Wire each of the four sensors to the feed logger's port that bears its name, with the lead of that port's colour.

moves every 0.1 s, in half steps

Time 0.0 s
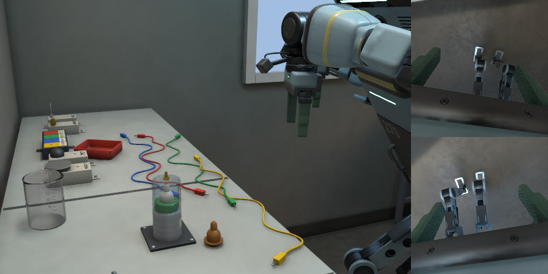C517 R581566567499600500500500600110e583531642 L550562475500600500500500600110e588519408

hold
B503499497
B511496489
B522491478
B532487468
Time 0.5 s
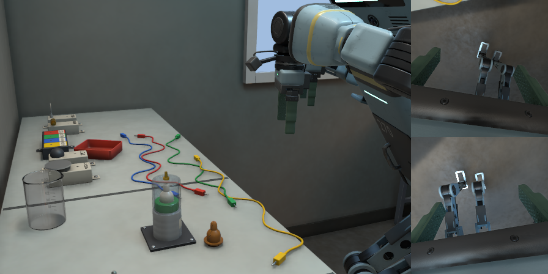C517 R577566573499600500504500600110e583531647 L543561482499600501504499600110e579519412

B542483459
B549479451
B555476445
B558474441
B560473439
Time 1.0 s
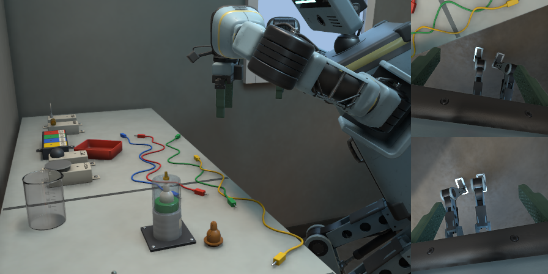C517 R560566603499600500524500597110e581531672 L508562520500600501524499597110e534519442

B560473439
B558474441
B554476445
B548479451
B540483459
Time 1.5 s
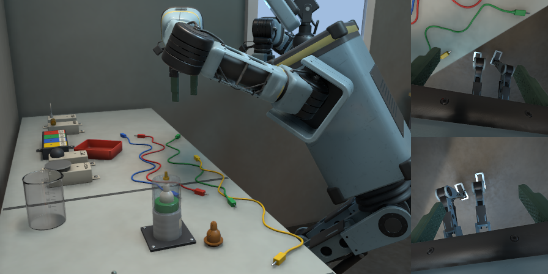C517 R549566637499600500543501590110e584531701 L482562567500600500543500590110e489519486

B531487468
B522492478
B511496489
hold
hold
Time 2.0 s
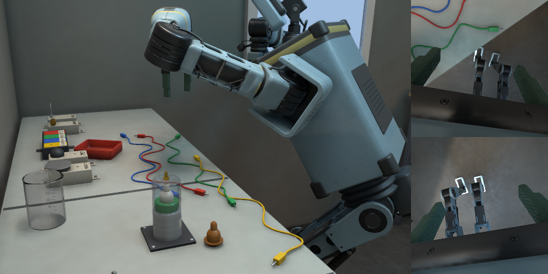C517 R548566645499600500548501588110e587531710 L477562579500600500548500588110e477519503

hold
hold
hold
hold
hold
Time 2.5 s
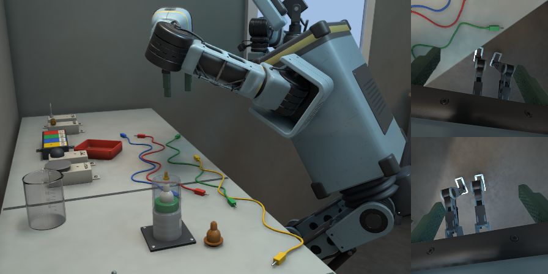C517 R548566645499600500548500588110e587531710 L477562579500600501548500588110e477519502

L494502500502496498460
L488506501502490498460
L480510501504482496460
L476508503508476492460
L472506502511470491460
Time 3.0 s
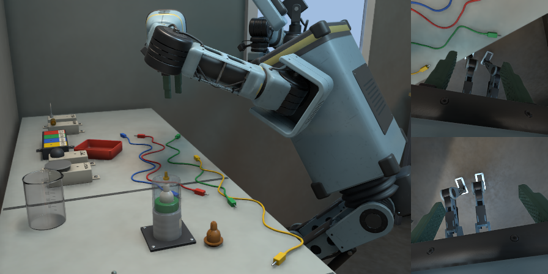C517 R548566645499600500548501588110e587531710 L472563580504600506534493594058e477521501

L472506502511466491463
L472504504511464491500
L474504505513466491500
L474504505513466491500e503508482
L472504502511466491500e503506486
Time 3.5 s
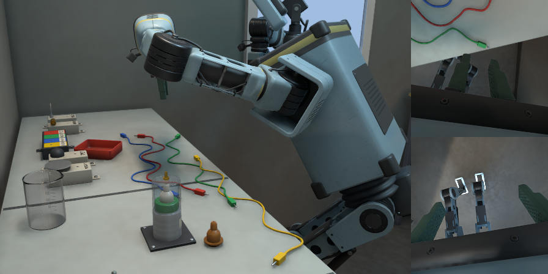C517 R548566645499600500548500588110e587531710 L465564581510598518501481598028e477525497

L470502502511466491500e503506486
L472504504511466491500
L472502504511464491500
L472504502511464491500
L470502502512466493500
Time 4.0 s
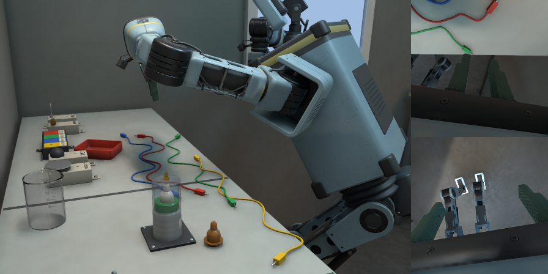C517 R548566645499600500548500588110e587531710 L457565582510594531467473591028e477527493

L470504504512466493500
L470504504511466491500
L470502504511466491500
L470502504511466491500
L470502502513466491500
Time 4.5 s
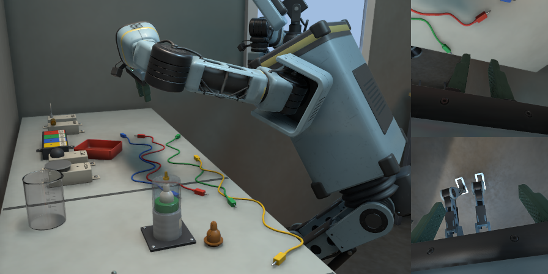C517 R548566645499600500548501588110e587531710 L449566583506590544438469572028e478530490

L470504502513464491500e505502488
L472504502511464491500
L476506503511466491500
L478512503511466491500
L484518501511466491500
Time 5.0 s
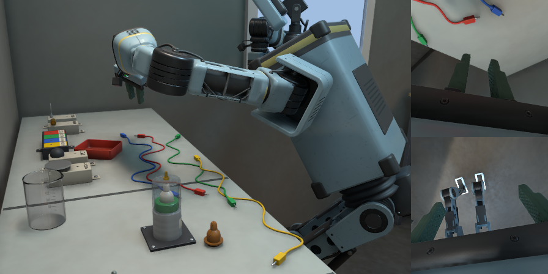C517 R548566645499600500548501588110e587531710 L442568583498584554416470545028e479532487

L488520501511466491500
L490520501513466491500
L490520503513464491500
L492522502511464491500
L490522501511466491500
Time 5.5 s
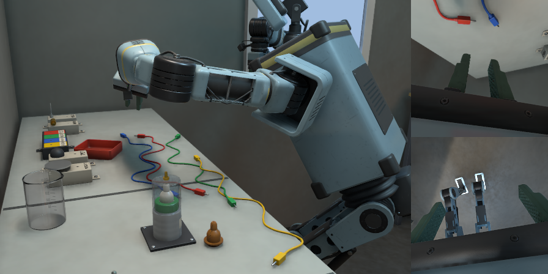C517 R548566645499600500548501588110e587531710 L439574584487579560404475512028e480535482

L490522501511466491500e507500488
L490520501511466491500
L490520499511466491500
L490522499511466491500
L490522499513464491500
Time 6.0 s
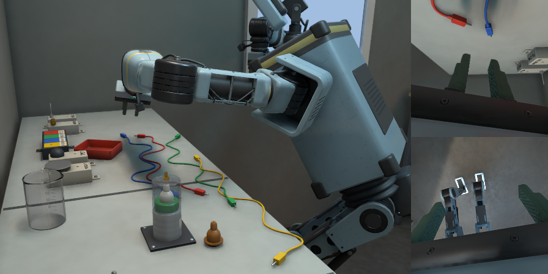C517 R548566645499600500548500588110e587531710 L436579584475575562403485479028e482536480

L490522499513464491500
L490522499511464491500
L490522499511466491500
L492520500511468491500
L492518498508472492500
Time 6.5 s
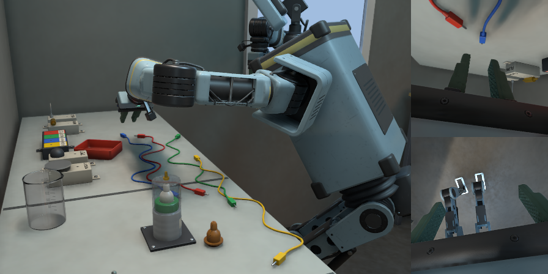C517 R548566645499600500548500588110e587531710 L434585584462571559414496449028e481538479

L494512500506480494500
L496508500504486496500e498496506
hold
hold
hold
L496506504500500500494
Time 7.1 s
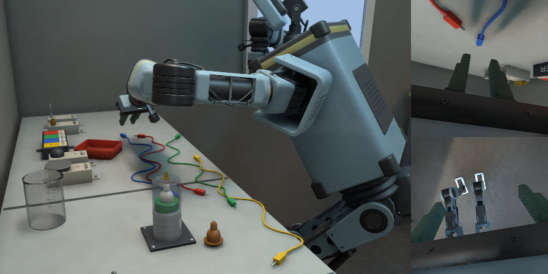C517 R548566645499600500548500588110e587531710 L433587584459571557419500442028e481538480

L491514512500498500500
L487526521
L482534529
L482538529500498500500
L485538525
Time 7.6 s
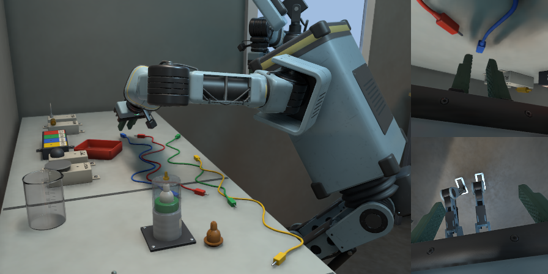C517 R548566645499600500548500588110e587531710 L429594590458571557420500441022e477540487

L489532515
L494526508
L496518504
L498512502
hold
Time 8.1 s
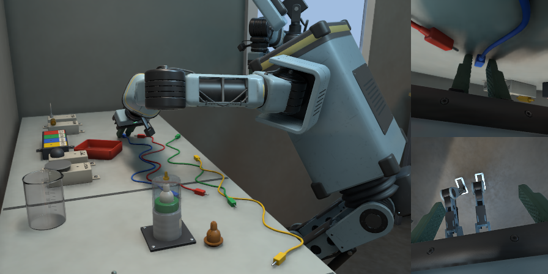C517 R548566645499600500548500588110e587531710 L427600592458571557420500440022e475543490

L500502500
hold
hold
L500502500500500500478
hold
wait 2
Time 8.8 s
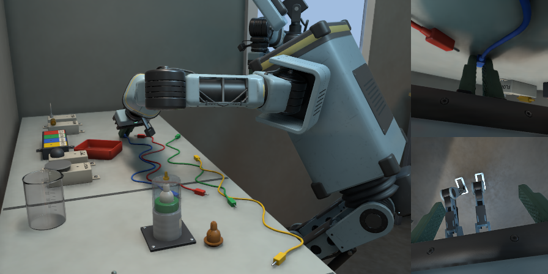C517 R548566645499600500548501588110e587531710 L428600592458571557420500440010e475543490

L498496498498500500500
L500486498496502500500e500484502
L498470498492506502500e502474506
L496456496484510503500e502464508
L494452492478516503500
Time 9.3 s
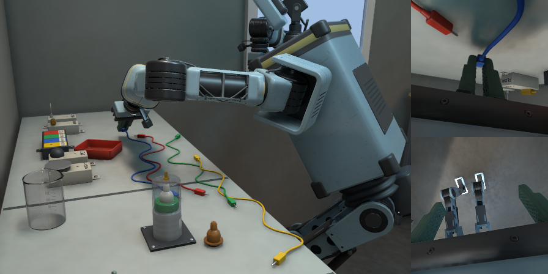C517 R548566645499600500548500588110e587531710 L427593591460575553417494445011e476538491

L491448489474520503500
L487450485472522504500
L483456483470522504500
L481458481470520504500
L481458481470522504500
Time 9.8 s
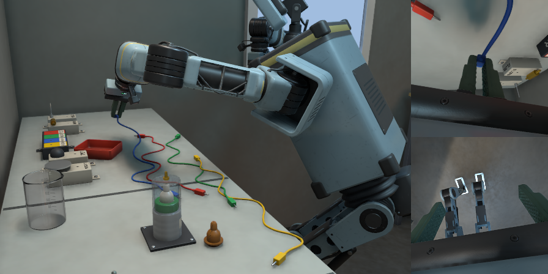C517 R548566645499600500548500588110e587531710 L423581587466586538408478467010e475530496

L481460479470522504500
L477464477470522504500
L471472474470520504500
L468480470470520504500
L464486468470522504500
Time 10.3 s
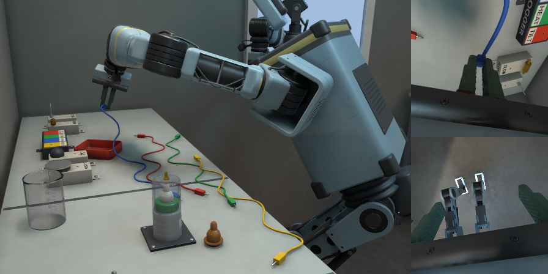C517 R548566645499600500548500588110e587531710 L416573580468593520405469493010e475525503

L460488466470522506500e498486530
L460490464470522506500e498484532
L460488464470522504500
L460490464470520504500
L460490464470520504500
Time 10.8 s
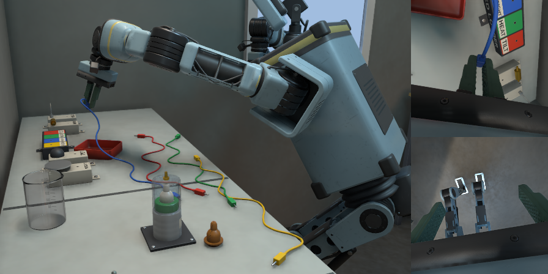C517 R548566645499600500548500588110e587531710 L405570570466594500408467522010e474522511

L460490466470522506500
L460490466470522504500
L460494468470522504500
L464500470470522504500
L469510474470522506500
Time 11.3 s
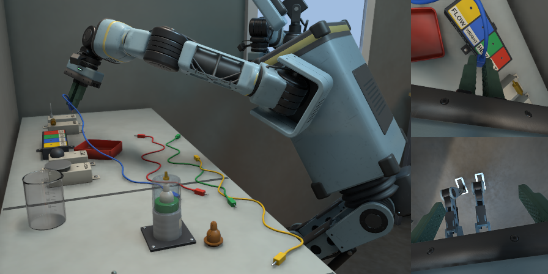C517 R548566645499600500548500588110e587531710 L394569561460590481417473549010e473522519

L475518479470520506500
L477524481470520504500
L479528483470522504500
L481530483470522504500e494520506
L481530483470522504500e494522504
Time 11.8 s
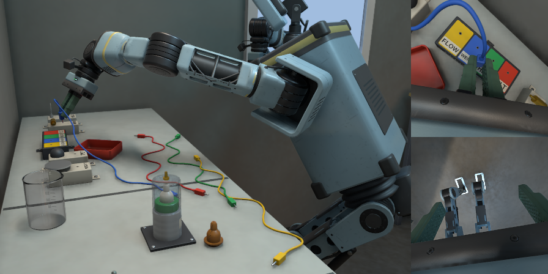C517 R548566645499600500548500588110e587531710 L388576556451580466430487570010e472526523

L481528485472520504500
L481524487476518505500
L487520489480516503500e492520500
L490514493486512503500e494520494
L494508496492506502500
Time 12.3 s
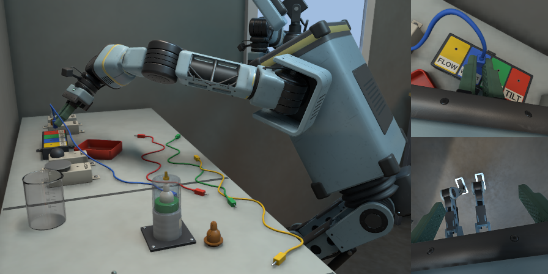C517 R548566645499600500548500588110e587531710 L384582554443571459441499581010e471531523

hold
hold
hold
hold
L494506498498500504500
L490510493496500506500
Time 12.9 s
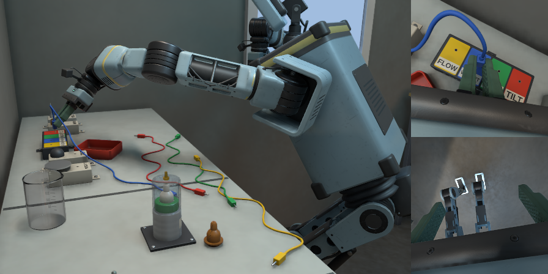C517 R548566645499600500548500588110e587531710 L384582553442570458441500581010e471531523

L486518491494500508500
L484522491493500510500
L488522493496500508500
L494518498498500504500
L498516500
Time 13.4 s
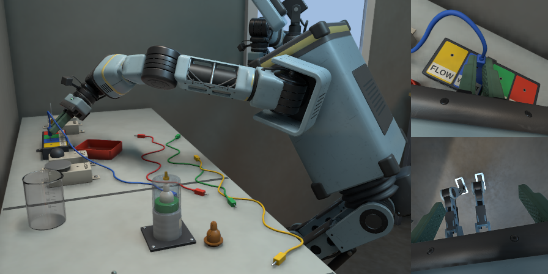C517 R548566645499600500548500588110e587531710 L381587552438564455441499581010e470535524

L500516500
L500518500
L500520500
L500522500
hold
